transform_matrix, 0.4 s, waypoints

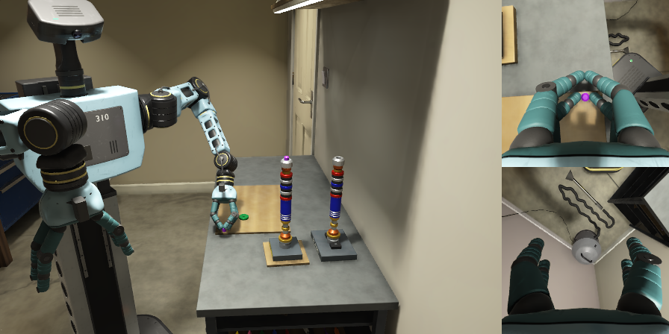R 530 -173 312, 0 0 -100, 0 100 0, 112, tips 19 -66 131, 19 66 131, -19 66 131, -19 -66 131. L 223 337 37, 42 -43 -80, -72 -70 0, 0, tips 19 5 132, 19 -8 132, -19 -14 131, -19 14 131. Base. Camera 1081 -300 658, -70 62 -36, 67 74 -2
right matrix: -1.000 0.000 -0.003 0.530 0.000 1.000 0.000 -0.173 0.003 0.000 -1.000 0.312; gripper: 0.112; thumb: 0.019 -0.066 0.131; index: 0.019 0.066 0.131; middle: -0.019 0.066 0.131; ring: -0.019 -0.066 0.131
left matrix: 0.555 -0.716 0.424 0.223 -0.573 -0.698 -0.430 0.337 0.604 -0.005 -0.797 0.037; gripper: 0.000; thumb: 0.019 0.005 0.132; index: 0.019 -0.008 0.132; middle: -0.019 -0.014 0.131; ring: -0.019 0.014 0.131
base: 0.000 0.000 0.000

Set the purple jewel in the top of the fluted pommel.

right matrix: -1.000 0.000 -0.003 0.529 0.000 1.000 0.001 -0.173 0.003 0.001 -1.000 0.312
left matrix: 0.566 -0.703 0.431 0.238 -0.562 -0.712 -0.422 0.355 0.603 -0.003 -0.798 0.085; thumb: 0.019 0.002 0.129; index: 0.019 -0.003 0.129; middle: -0.019 -0.007 0.129; ring: -0.019 0.007 0.129
